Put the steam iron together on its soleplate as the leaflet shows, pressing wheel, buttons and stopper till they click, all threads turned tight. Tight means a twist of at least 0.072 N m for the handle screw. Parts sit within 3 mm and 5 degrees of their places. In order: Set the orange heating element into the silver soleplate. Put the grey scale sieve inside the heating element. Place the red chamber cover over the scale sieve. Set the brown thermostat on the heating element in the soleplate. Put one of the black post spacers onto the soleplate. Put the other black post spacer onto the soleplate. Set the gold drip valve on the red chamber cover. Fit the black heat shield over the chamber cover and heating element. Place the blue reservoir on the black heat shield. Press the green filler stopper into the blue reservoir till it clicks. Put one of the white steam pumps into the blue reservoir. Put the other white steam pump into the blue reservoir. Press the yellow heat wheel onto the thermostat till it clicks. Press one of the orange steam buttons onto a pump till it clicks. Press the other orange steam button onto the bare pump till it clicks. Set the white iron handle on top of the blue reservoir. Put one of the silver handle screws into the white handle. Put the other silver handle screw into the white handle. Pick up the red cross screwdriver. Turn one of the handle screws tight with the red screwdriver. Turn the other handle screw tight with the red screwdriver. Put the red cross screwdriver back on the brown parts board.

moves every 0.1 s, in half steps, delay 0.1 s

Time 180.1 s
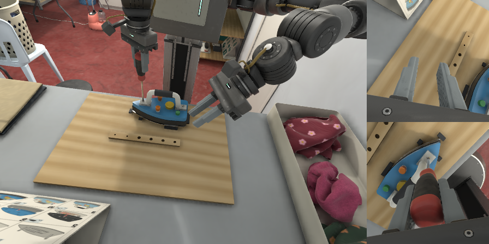C548 R473589385500600500433500574029e423486403 L514584327431571483476500597026e615526371

R498508498500634498500e492514492
R498508498500636500500e490518490
R498508498500634500500e490518490
R498508498500634498500e490518490
R496508500500634498500e488516492
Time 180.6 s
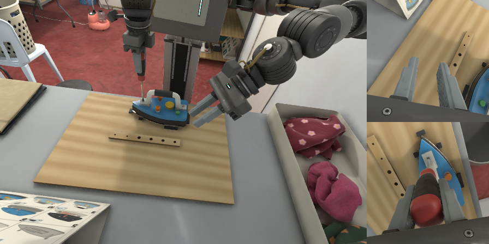C548 R473589385499600500523500597029e421489402 L514584327431571483476500597026e615526371

R496506500500626498500e490516492
R498500500500586500500
R498494500500534500500
R500492500500462500500
R502494500500406500500e506486508
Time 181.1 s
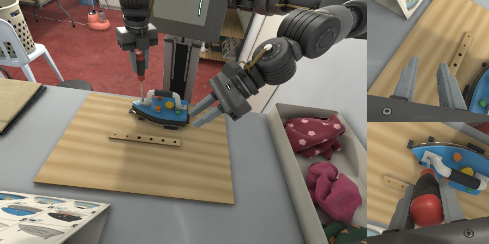C548 R472589385500600500584500554029e419491401 L514584327431571483476500597026e615526371

R502498500500374500500
R502498500500366500500
R502500500500364500500e508488506
R502500500498364500500
R502500502498364500500e510484508
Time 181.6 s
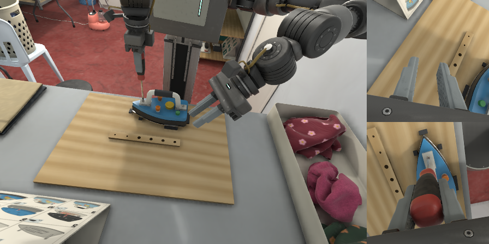C548 R473588385500600500499500600029e421488403 L514584327431571483476500597026e615526371

R502498504500364500500
R502498504500364500500e510486508
R502500502500364500500
R500500502500364500500e508486508
R500500502500364500500
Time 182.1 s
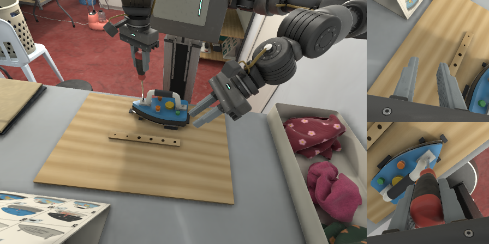C548 R473588385500600500410500544029e423485404 L514584327431571483476500597026e615526371

R498498502500362500500e508486510
R498500504500362498500
R496498502500362500500e506486510
R498498502500364500500
R498498500500364500500e510486508
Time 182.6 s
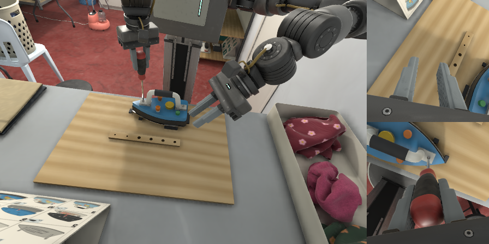C548 R473588386500600500421500438029e425483406 L514584327431571483476500597026e615526371

R498500502500364500500
R498500500500364498500e508488510
R498500500500364500500
R498500500500364500500
R498500500500372500500
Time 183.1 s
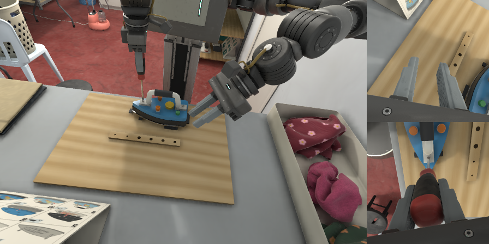C548 R472588386500600500520500402029e427480408 L514584327431571483476500597026e615526371

R498506498500414500500e506498500
R498512498500460500500
R500510500
hold
hold
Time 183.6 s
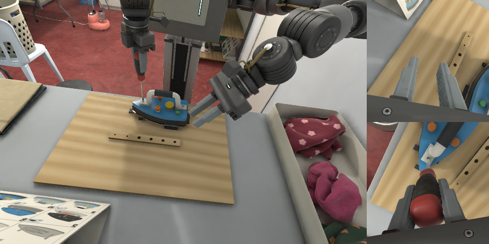C548 R472589385500600500565500424029e428479408 L514584327431571483476500597026e615526371

hold
R500508502502550500500
R500508502502600500500e496510492
R500508502502634500500e494512490
R500508502502638500500e492514490
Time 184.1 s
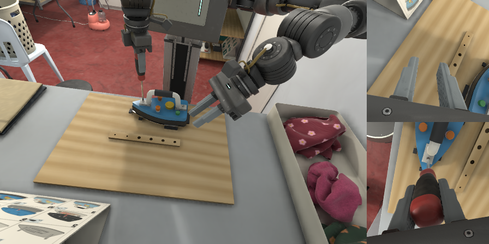C548 R473589386500600500532500405029e428480407 L514584327431571483476500597026e615526371

R502508502502640500500e492516488
R502508502502638500500e492516488
R502508502502638500500e492516488
R502508500502638500500e492516488
R502508500502638498500e490518488
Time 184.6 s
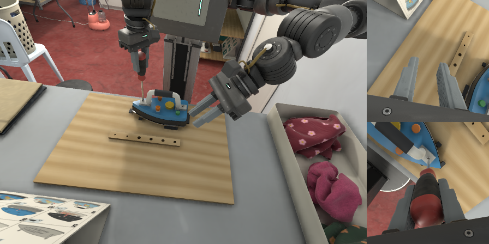C548 R473589386499600500429499429029e426482406 L514584327431571483476500597026e615526371

R502508500502640498500e490518488
R502508500500640498500e490518488
R502508498502640498500e490520488
R500508498502640498500e490520488
R500508498502638498500e488520488
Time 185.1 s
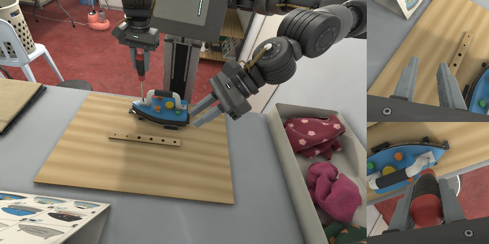C548 R473589385499600500405500533029e424484404 L514584327431571483476500597026e615526371

R500508498500638498500e488520488
R500508498500640500500e490520488
R498508498500638498500e488518490
R498508498500638498500e488518490
R498508498500640498500e488516490
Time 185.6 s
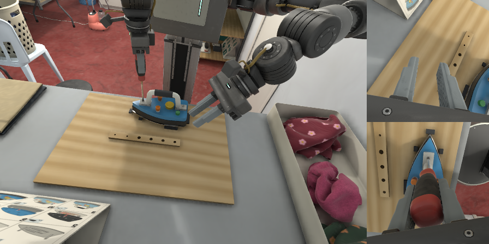C548 R473589385500600500476500597029e422487403 L514584327431571483476500597026e615526371

R498508498500638500500e490518490
R496508500500638500500e488518492
R496506500500632500500e490516492
R496500500500590500500
R498492500500536500500
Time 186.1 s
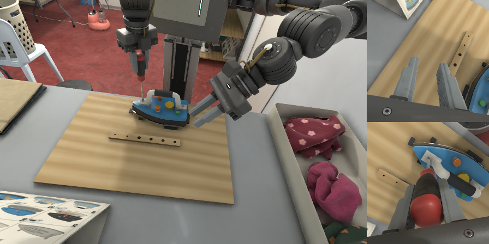C548 R473589385500600500581500559029e420490401 L514584327431571483476500597026e615526371

R500492500500462500500
R502494500498406500500e508486508
R504498500500372500500
R504498500500364500500
R502498500500362500500e510488506
